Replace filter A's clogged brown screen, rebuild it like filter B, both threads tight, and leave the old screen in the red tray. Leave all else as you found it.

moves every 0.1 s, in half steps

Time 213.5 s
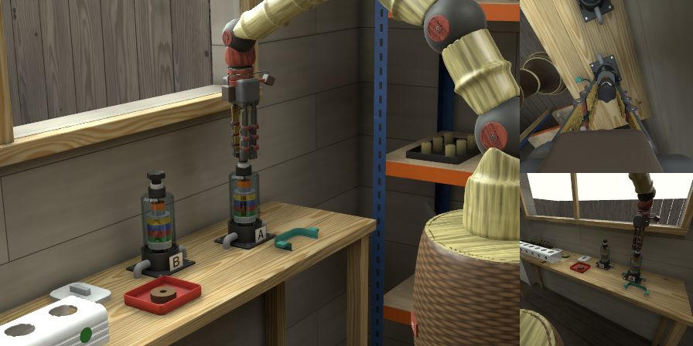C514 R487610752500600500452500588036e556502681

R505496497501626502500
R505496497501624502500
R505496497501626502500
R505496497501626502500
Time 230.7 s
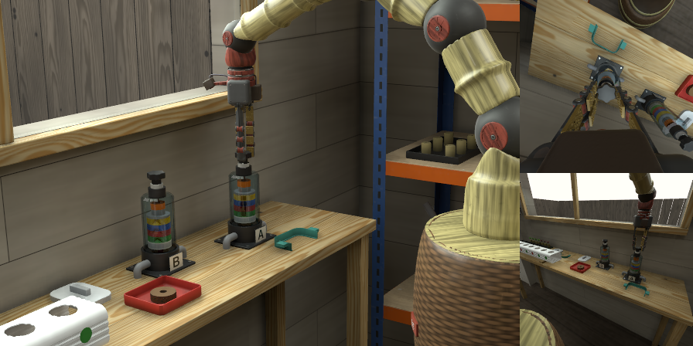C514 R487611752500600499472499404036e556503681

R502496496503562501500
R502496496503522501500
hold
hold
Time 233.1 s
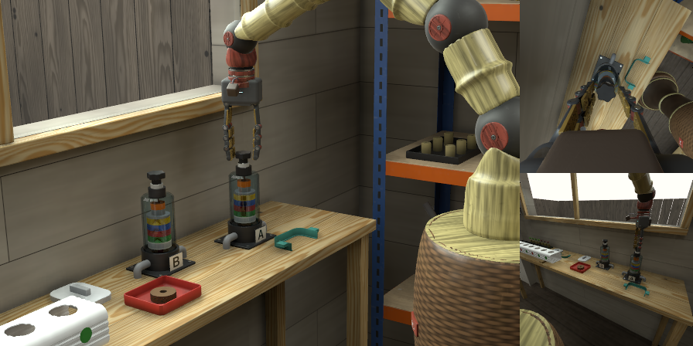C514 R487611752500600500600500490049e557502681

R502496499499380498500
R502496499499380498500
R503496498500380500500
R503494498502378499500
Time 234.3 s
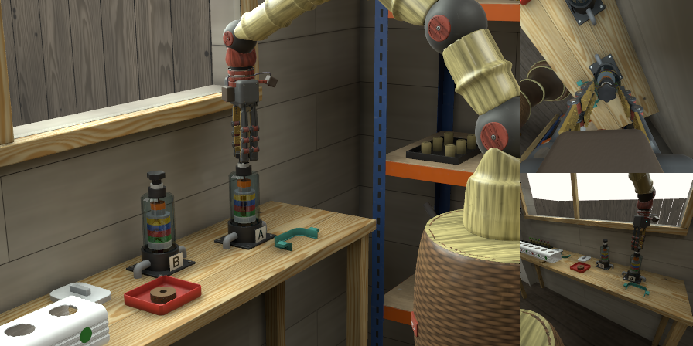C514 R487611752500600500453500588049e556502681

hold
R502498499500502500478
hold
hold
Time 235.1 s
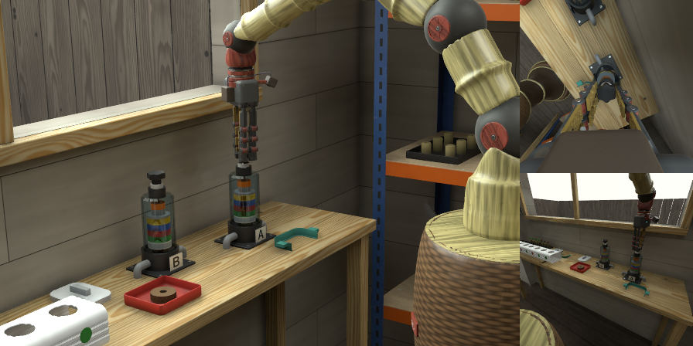C514 R487611752500600500454500589037e556503681

hold
hold
hold
R502494496500502500500
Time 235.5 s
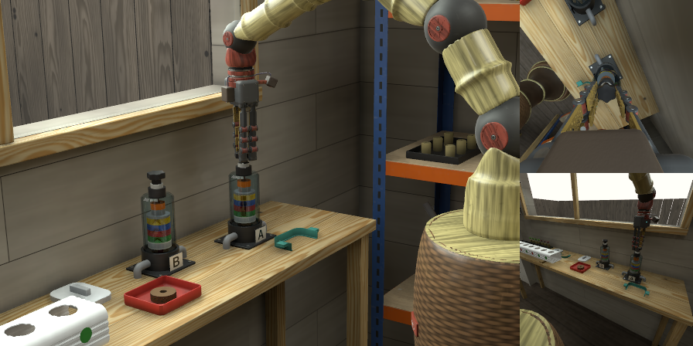C514 R487611752500600500454500589036e556503681

R502496496500536500500
R503496498501582502500
R503496498501612502500
R503496498501618502500
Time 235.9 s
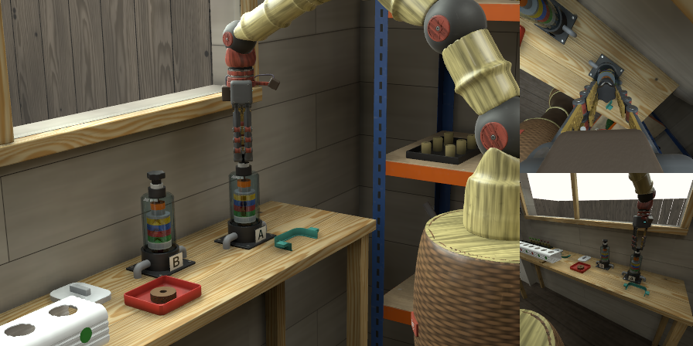C514 R487611752500600500508500600036e556503681

R503496498501620502500
R503496498501620502500
R503496498501620502500
R502496496501620502500
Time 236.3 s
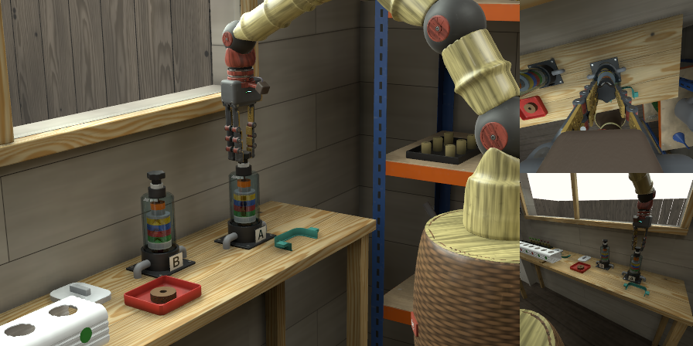C514 R487611752501600500579500561036e556503681

R502496496501620502500
R502496496501618502500
R502496496501618502500
R503496498501620502500
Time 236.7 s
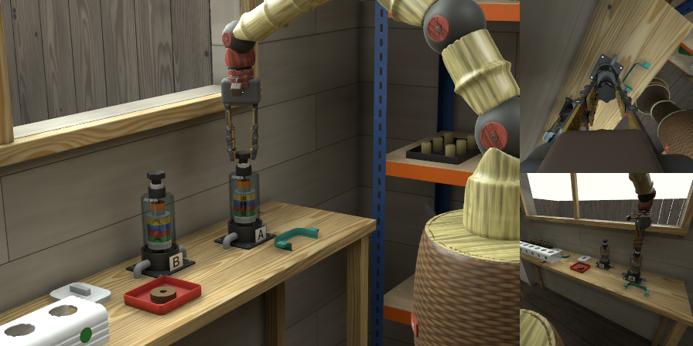C514 R487611752501600499599499483036e556503681

R502496496501620502500
R502496496501620502500
R502496496501620502500
R502496496503618501500
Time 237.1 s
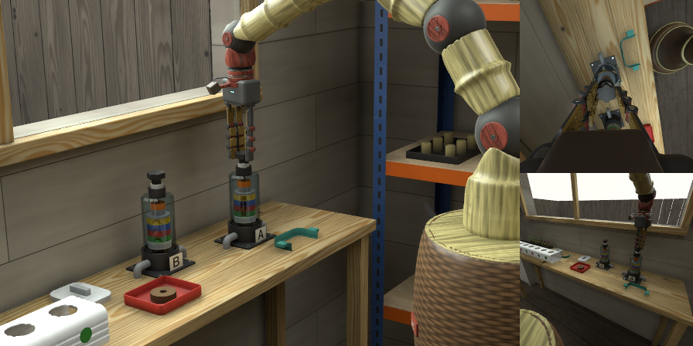C514 R487611752501600499554499416036e556503681

R502496496503598501500
R502496496503574501500
R502496496503558501500
R502496496503552501500
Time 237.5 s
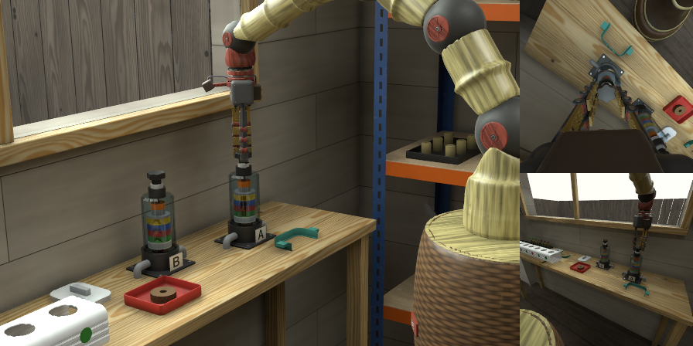C514 R487611752501600499506499400036e556503681

R502496496503552501500
R502496496503552501500
R502496496503552501500
R502496496503552501500
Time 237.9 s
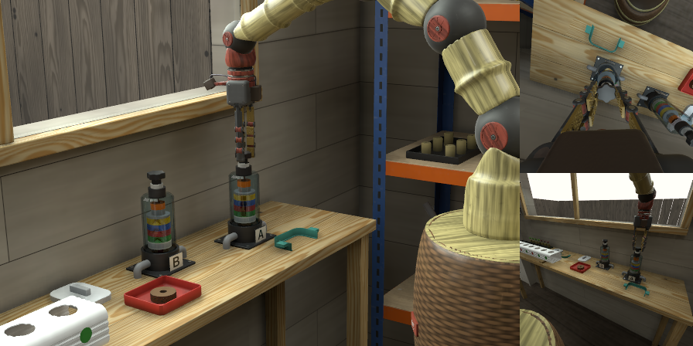C514 R487611752500600499471499404036e556503681

R502496496503538501500
hold
hold
R502496496500504500540
R502496496500504500540
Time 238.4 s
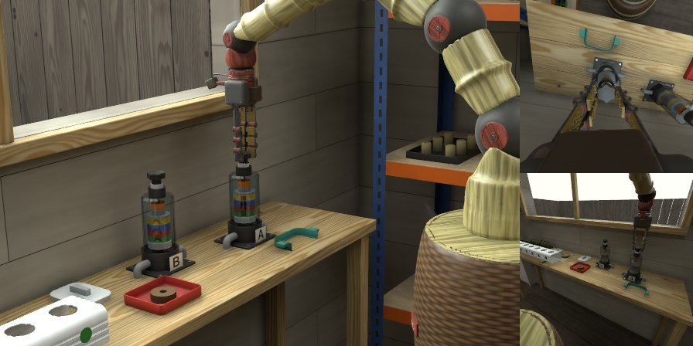C514 R487611752500600500461500408036e556503681

R502496496500504500540
R502496496500502500540
R503494498503502501540
R502496499503502501536
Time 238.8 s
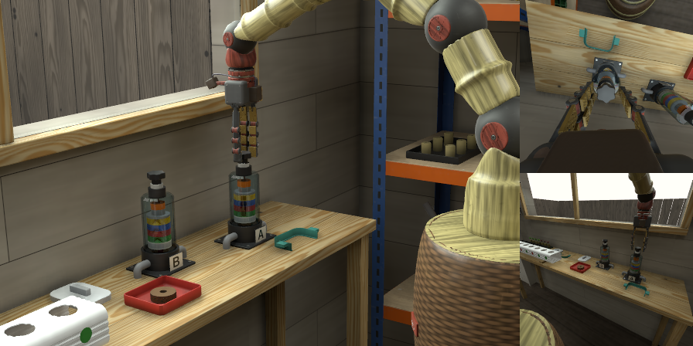C514 R487611752500600501460500409056e556503681

R503496498
hold
hold
hold
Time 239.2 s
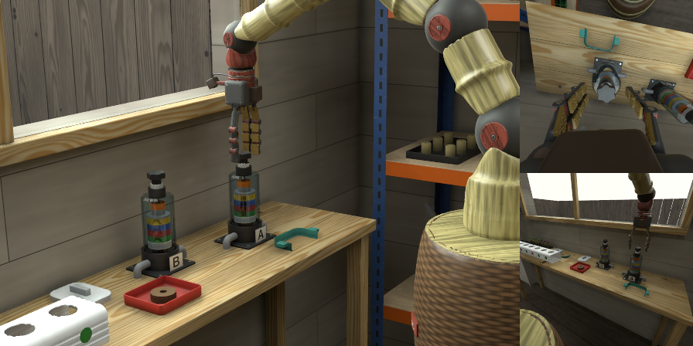C514 R487611752500600501459501409080e556502681

R501494497
R501478497
R502456496
R509432492
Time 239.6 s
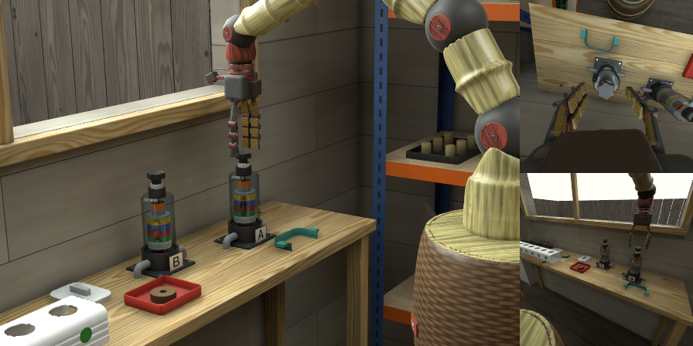C514 R487606752500600501459501409080e557501680

R519422481
R538422463
R558430441
R568442428
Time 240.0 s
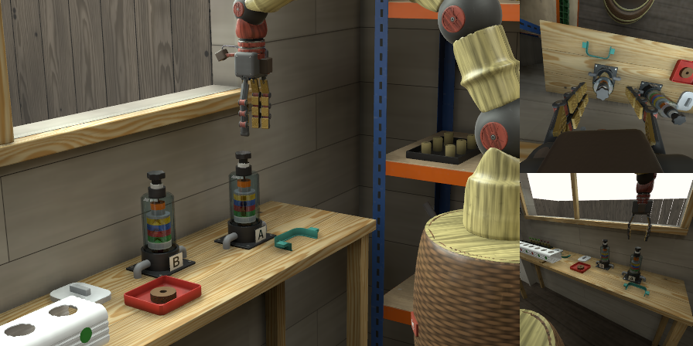C514 R495592744499600501459501409080e565490672

R570456427
R560472437
R545482454
R524492474
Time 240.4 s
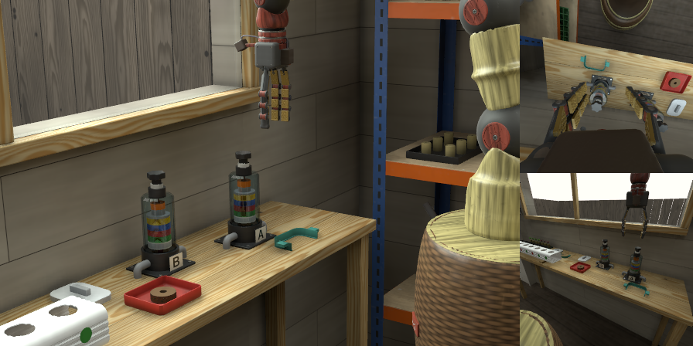C514 R506587732499600501459501409080e575481661

R510498489
hold
R503496498
hold
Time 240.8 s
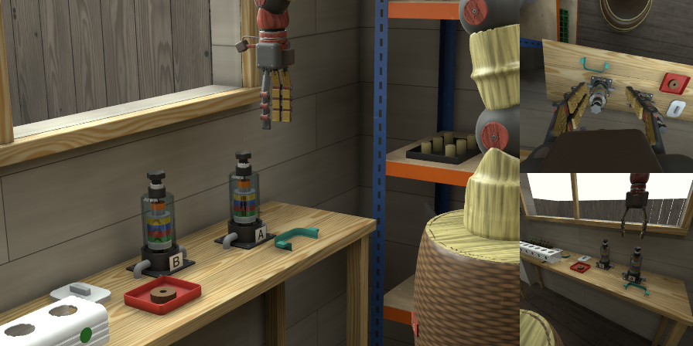C514 R506587732500600501459501409080e576480661

hold
hold
hold
hold
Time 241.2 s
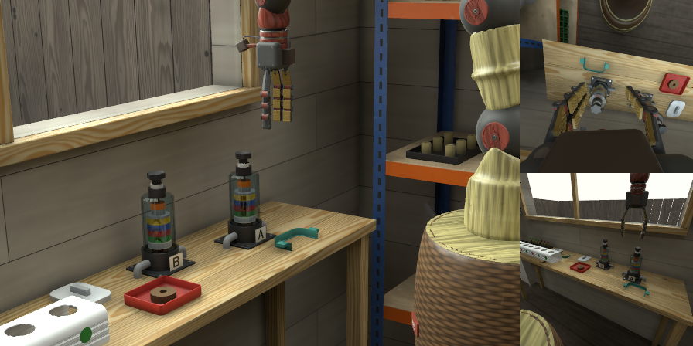C514 R507587732500600501459501409080e576480661

hold
hold
hold
hold
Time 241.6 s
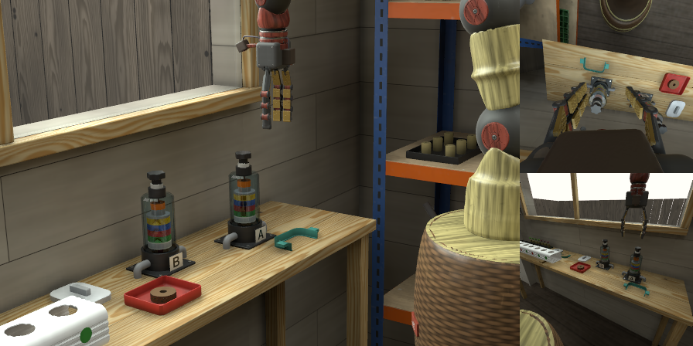C514 R507587732500600501459501409080e576480661

hold
hold
hold
hold
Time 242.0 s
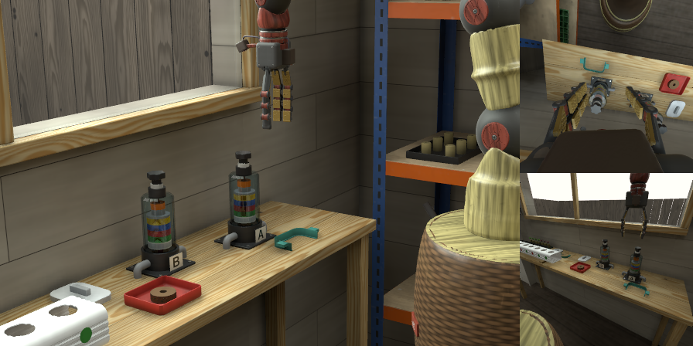C514 R507587732500600501459501409080e576480661

done
